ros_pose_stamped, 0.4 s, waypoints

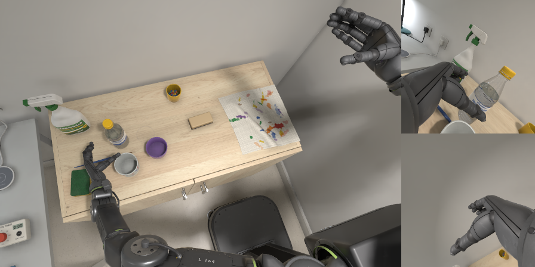R 459 66 663, 40 92 0, 92 -39 -3, 81, tips 13 -10 103, 18 89 104, 3 90 105, -11 90 102, -24 88 86. L 541 581 142, 76 -57 -31, -60 -80 0, 81, tips 13 10 103, 18 -89 104, 3 -90 105, -11 -90 102, -24 -88 86. Camera 272 404 956, 28 -19 -94, -30 -95 10
right_pose: {position: {x: 0.4589, y: 0.0658, z: 0.6629}, orientation: {x: -0.596, y: -0.382, z: -0.585, w: 0.396}}
right_gripper: {position: 0.0806}
right_thumb: {thumb_x: 0.0125, thumb_y: -0.0104, thumb_z: 0.1033}
right_index: {index_x: 0.0178, index_y: 0.0890, index_z: 0.1043}
right_middle: {middle_x: 0.0033, middle_y: 0.0896, middle_z: 0.1053}
right_ring: {ring_x: -0.0106, ring_y: 0.0899, ring_z: 0.1022}
right_little: {little_x: -0.0236, little_y: 0.0878, little_z: 0.0858}
left_pose: {position: {x: 0.5414, y: 0.5810, z: 0.1417}, orientation: {x: 0.767, y: -0.257, z: 0.558, w: 0.186}}
left_gripper: {position: 0.0806}
left_thumb: {thumb_x: 0.0126, thumb_y: 0.0104, thumb_z: 0.1033}
left_index: {index_x: 0.0177, index_y: -0.0890, index_z: 0.1042}
left_middle: {middle_x: 0.0033, middle_y: -0.0895, middle_z: 0.1052}
left_ring: {ring_x: -0.0105, ring_y: -0.0901, ring_z: 0.1021}
left_little: {little_x: -0.0236, little_y: -0.0879, little_z: 0.0857}

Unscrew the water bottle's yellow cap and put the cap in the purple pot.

right_pose: {position: {x: 0.4586, y: 0.0658, z: 0.6629}, orientation: {x: -0.596, y: -0.382, z: -0.585, w: 0.396}}
left_pose: {position: {x: 0.5902, y: 0.5478, z: 0.1124}, orientation: {x: 0.766, y: -0.257, z: 0.559, w: 0.186}}
